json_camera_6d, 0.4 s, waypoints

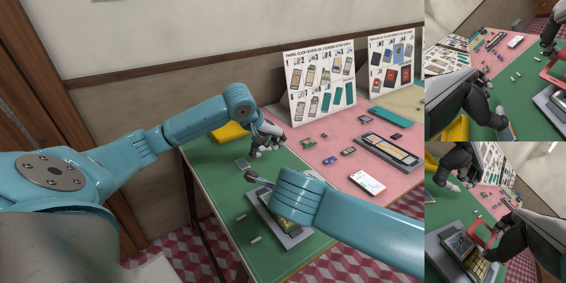R 212 145 476, 9 66 75, 77 -52 36, 45, tips 15 17 124, 21 76 125, 4 77 125. L 166 39 590, 3 78 62, -89 30 -34, 30, tips 16 -16 107, 16 -78 108, 6 -43 74. Base. Camera 490, 0 -75 -66
{"right": {"position": [0.212, 0.145, 0.476], "rotation": [-0.628, -0.547, 0.554, 0.773, -0.520, 0.363], "gripper": 0.045, "thumb": [0.015, 0.017, 0.124], "index": [0.021, 0.076, 0.125], "middle": [0.004, 0.077, 0.125]}, "left": {"position": [0.166, 0.039, 0.590], "rotation": [0.451, 0.544, -0.707, -0.892, 0.297, -0.340], "gripper": 0.030, "thumb": [0.016, -0.016, 0.107], "index": [0.016, -0.078, 0.108], "middle": [0.006, -0.043, 0.074]}, "base": [0.000, 0.000, 0.000]}

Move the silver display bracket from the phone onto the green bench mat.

{"right": {"position": [0.313, 0.143, 0.488], "rotation": [-0.893, -0.397, 0.212, 0.450, -0.756, 0.475], "gripper": 0.030, "thumb": [0.016, 0.033, 0.121], "index": [0.020, 0.065, 0.123], "middle": [0.004, 0.070, 0.123]}, "left": {"position": [0.164, 0.092, 0.542], "rotation": [0.451, 0.544, -0.707, -0.892, 0.297, -0.340], "gripper": 0.030, "thumb": [0.016, -0.016, 0.107], "index": [0.016, -0.078, 0.108], "middle": [0.007, -0.043, 0.074]}, "base": [0.000, 0.000, 0.000]}
